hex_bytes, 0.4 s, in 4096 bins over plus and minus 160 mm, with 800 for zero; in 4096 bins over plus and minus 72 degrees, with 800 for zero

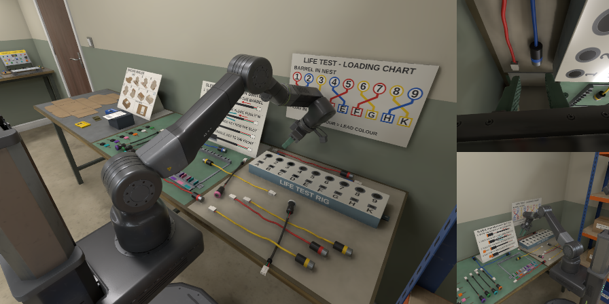R 252 517 947, -43 82 38, -58 6 -81, 35. Base. Camera 605, -1 51 86, 100 2 0

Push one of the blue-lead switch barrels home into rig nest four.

8267F783B800800800AE4800800800
